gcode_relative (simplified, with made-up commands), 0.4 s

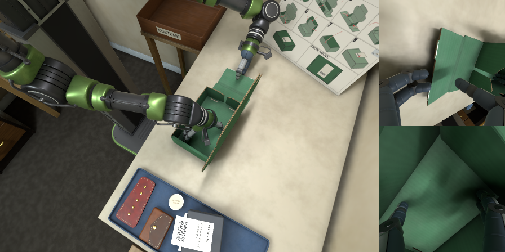R 511 -51 16, 1 -2 -100, -76 -66 0, 126, tips 0 -76 145, 12 74 147, -12 75 146. L 526 236 31, -3 -48 -88, 4 -88 48, 42, tips 0 31 130, 12 -31 130, -12 -25 129. Base. Camera 628 -261 706, -25 28 -93, 87 48 -9

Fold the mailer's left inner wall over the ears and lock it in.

T1 G91 G1 X0.3 Y0.0 Z-0.2 A0.0 B0.0 C0.0 S118.3
T1 M100 (middle) 0.0 -1.2 0.2
T2 G91 G1 X-8.2 Y2.6 Z-1.8 A1.0 B-7.4 C-16.9 S27.3
T2 M100 (middle) 0.0 -4.7 2.5
